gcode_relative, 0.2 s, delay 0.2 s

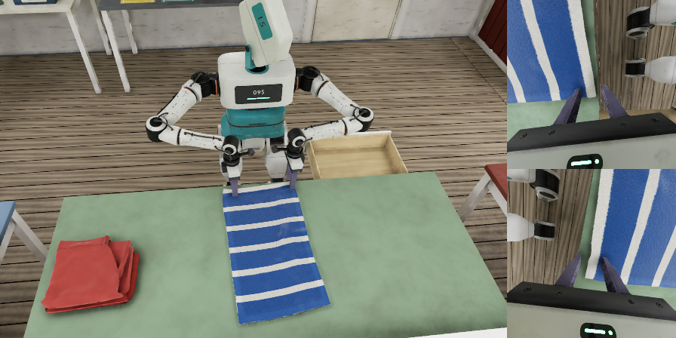R 405 -133 818, 7 2 -100, 100 6 7, 50. L 388 124 819, 7 -1 -100, -100 -6 -6, 51. Base. Camera 1432 -175 2125, -65 8 -75, 11 99 1

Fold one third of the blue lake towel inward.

T1 G91 G1 X0.2 Y0.0 Z11.7
T2 G91 G1 X-0.5 Y-0.2 Z11.5
